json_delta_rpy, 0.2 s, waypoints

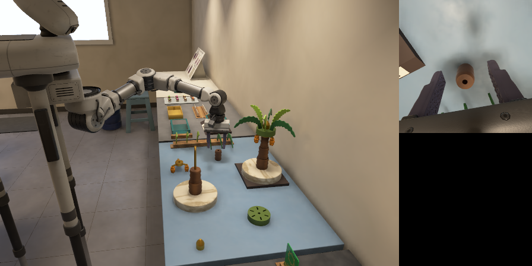R 765 -90 91, -3 -6 -100, -85 53 -1, 59. Base. Camera 204 -1087 674, 39 82 -41, 90 -43 0

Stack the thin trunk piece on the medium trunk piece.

{"arm": {"position": {"x": 21.4, "y": 19.1, "z": -5.4}, "rotation": {"roll": 3.0, "pitch": -2.0, "yaw": -1.5}}, "base": {"forward": -0.1, "left": 0.0, "turn_left": 0.0}}
